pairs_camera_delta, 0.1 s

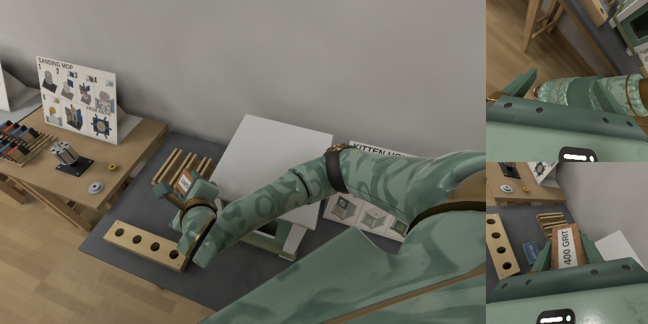R -130 58 581, -31 -32 89, 52 -85 -12, 51. L -352 591 461, 23 -20 95, 91 -30 -28, 110. Base. Head -30 51. Camera 1618, 0 -63 -78

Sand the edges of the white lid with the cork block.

R: position x=+3 y=+4 z=-3 rotation rx=+6.0 ry=-5.8 rz=-2.4 grip=-10 | L: position x=+0 y=+0 z=+0 | base forward=+0 left=+0 turn_left=+0.0
